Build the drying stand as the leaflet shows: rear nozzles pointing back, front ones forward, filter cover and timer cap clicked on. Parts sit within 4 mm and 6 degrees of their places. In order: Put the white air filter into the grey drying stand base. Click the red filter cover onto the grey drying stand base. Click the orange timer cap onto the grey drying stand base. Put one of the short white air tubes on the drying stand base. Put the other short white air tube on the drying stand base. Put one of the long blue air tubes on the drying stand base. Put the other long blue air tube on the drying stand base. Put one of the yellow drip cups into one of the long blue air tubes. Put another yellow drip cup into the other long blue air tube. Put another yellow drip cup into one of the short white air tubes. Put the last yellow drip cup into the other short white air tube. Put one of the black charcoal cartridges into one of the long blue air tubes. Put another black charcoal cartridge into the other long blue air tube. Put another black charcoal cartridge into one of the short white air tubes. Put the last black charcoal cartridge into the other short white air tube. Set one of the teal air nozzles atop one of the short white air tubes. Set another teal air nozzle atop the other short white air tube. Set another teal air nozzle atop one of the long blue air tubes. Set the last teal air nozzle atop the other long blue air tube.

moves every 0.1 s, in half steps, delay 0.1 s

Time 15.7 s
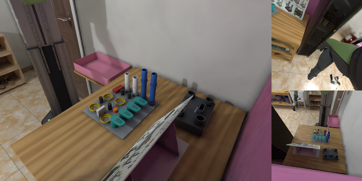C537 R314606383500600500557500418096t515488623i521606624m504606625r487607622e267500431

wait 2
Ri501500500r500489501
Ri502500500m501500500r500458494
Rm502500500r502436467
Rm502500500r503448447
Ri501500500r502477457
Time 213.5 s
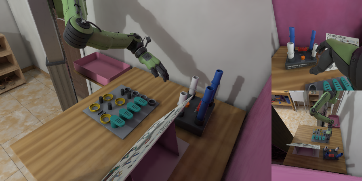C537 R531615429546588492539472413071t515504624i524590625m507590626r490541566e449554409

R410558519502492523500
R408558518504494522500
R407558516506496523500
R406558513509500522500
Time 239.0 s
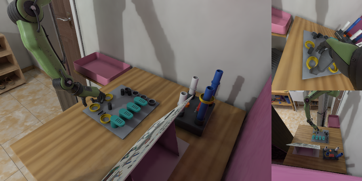C537 R447650420498599515591495542071t515504624i524590625m507590625r490540566e404537413

R500500500
hold
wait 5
R502504501500504500500
R504512500499508502500
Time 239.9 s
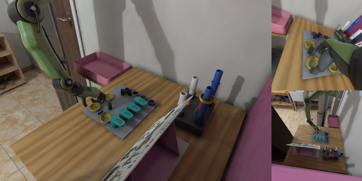C537 R447650420498599515591495542071t515504624i524590625m507590625r490540566e404537413

R502520501499512502500
R502526501500514500500
R500526500500516500500
R500524500500514500500
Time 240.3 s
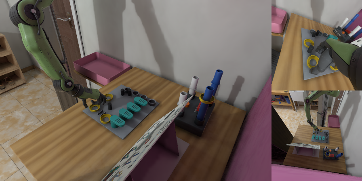C537 R447653420499599515594496534071t515504624i524590625m507590625r490540566e403541416

R500518500500510500500
R500512500500506500500
R500506500
hold
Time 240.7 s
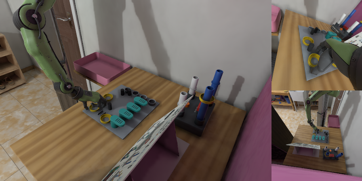C537 R447657420500599515596496527071t515504624i524590625m507590625r490540566e402545419

hold
Rt500504500i500495500m500496500
Rt500505500i500494500m500495500
Rt500505500i500494500m500495500
Rt500505500i500494500m500495500
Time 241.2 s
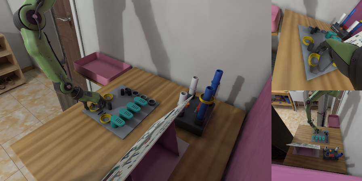C537 R447658420500599515596496527063t515507624i524585625m507586625r490540566e402545419

Rt500505500i500495500m500495500
Ri500495500m500495500
Rt500504500i500495500m500495500
Rt500499500i499500500m500495500
Rt500504500i500499500m500499500
